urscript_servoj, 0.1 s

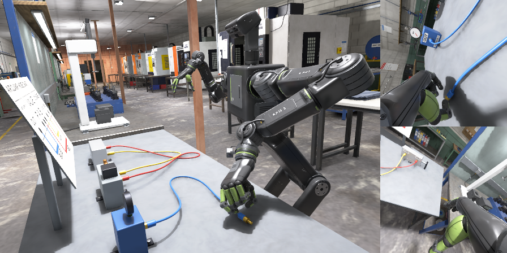R joints 3 66 55 130 -95 116 -159, 287 -422 255, 0 0 -100, 100 0 0, 96, tips 15 -12 123, 21 106 124, 4 106 125, -13 107 122, -28 104 102. L joints 52 108 -88 131 21 -65 67, 270 547 24, -18 47 -86, -93 -37 -1, 14, tips 17 -27 106, 17 -68 107, 7 -43 74, -10 -40 66, -22 -39 60. Torso joints 404. Base. Camera 473 1101 420, -13 -96 -25, -99 15 -7
servoj([0.0439, 1.1463, 0.9526, 2.2684, -1.6555, 2.0220, -2.7671]) # right
rq_move(0) # right
set_thumb([0.015, -0.012, 0.123]) # right
set_index([0.021, 0.106, 0.124]) # right
set_middle([0.004, 0.106, 0.125]) # right
set_ring([-0.013, 0.107, 0.122]) # right
set_little([-0.028, 0.104, 0.102]) # right
servoj([0.9122, 1.8780, -1.5276, 2.2925, 0.3708, -1.1270, 1.1748]) # left
rq_move(218) # left
set_thumb([0.017, -0.027, 0.106]) # left
set_index([0.017, -0.068, 0.107]) # left
set_middle([0.007, -0.043, 0.074]) # left
set_ring([-0.010, -0.040, 0.066]) # left
set_little([-0.022, -0.039, 0.060]) # left
set_torso([0.404])
set_base([0.000, 0.000, 0.0000])

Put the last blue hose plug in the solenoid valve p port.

servoj([0.9070, 1.8610, -1.5288, 2.2864, 0.3738, -1.1382, 1.1734]) # left
rq_move(217) # left
set_index([0.017, -0.068, 0.108]) # left
set_ring([-0.010, -0.040, 0.065]) # left
set_base([0.000, 0.000, 0.0001])
